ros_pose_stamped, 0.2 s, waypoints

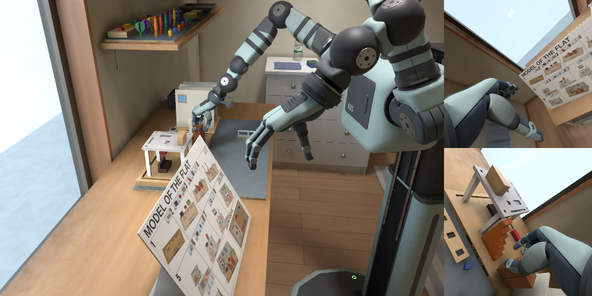R 543 -377 891, 6 1 -100, 100 2 6, 13, tips 12 21 104, 13 57 105, 5 37 62, -8 34 56. L 434 357 1160, 0 0 -100, -100 0 0, 81, tips 13 10 103, 18 -89 104, 3 -89 105, -11 -90 102. Base. Camera 582 888 1458, -8 -89 -46, -99 10 -1
right_pose: {position: {x: 0.5425, y: -0.3771, z: 0.8905}, orientation: {x: 0.698, y: 0.715, z: 0.022, w: 0.019}}
right_gripper: {position: 0.0131}
right_thumb: {thumb_x: 0.0125, thumb_y: 0.0212, thumb_z: 0.1045}
right_index: {index_x: 0.0132, index_y: 0.0572, index_z: 0.1052}
right_middle: {middle_x: 0.0052, middle_y: 0.0365, middle_z: 0.0624}
right_ring: {ring_x: -0.0082, ring_y: 0.0337, ring_z: 0.0557}
left_pose: {position: {x: 0.4335, y: 0.3565, z: 1.1604}, orientation: {x: 0.707, y: -0.707, z: -0.001, w: 0.000}}
left_gripper: {position: 0.0806}
left_thumb: {thumb_x: 0.0126, thumb_y: 0.0103, thumb_z: 0.1033}
left_index: {index_x: 0.0177, index_y: -0.0890, index_z: 0.1043}
left_middle: {middle_x: 0.0033, middle_y: -0.0895, middle_z: 0.1053}
left_ring: {ring_x: -0.0105, ring_y: -0.0901, ring_z: 0.1021}
base: {forward: 0.0000, left: 0.0000, turn_left: 0.000}

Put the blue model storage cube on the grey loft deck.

right_pose: {position: {x: 0.5259, y: -0.3601, z: 0.8499}, orientation: {x: 0.623, y: 0.781, z: 0.034, w: 0.025}}
right_gripper: {position: 0.0136}
right_thumb: {thumb_x: 0.0127, thumb_y: 0.0205, thumb_z: 0.1044}
right_index: {index_x: 0.0131, index_y: 0.0573, index_z: 0.1052}
right_middle: {middle_x: 0.0051, middle_y: 0.0360, middle_z: 0.0621}
right_ring: {ring_x: -0.0082, ring_y: 0.0342, ring_z: 0.0554}
left_pose: {position: {x: 0.4338, y: 0.3564, z: 1.1603}, orientation: {x: 0.707, y: -0.707, z: -0.001, w: 0.001}}
base: {forward: 0.0000, left: 0.0001, turn_left: 0.000}
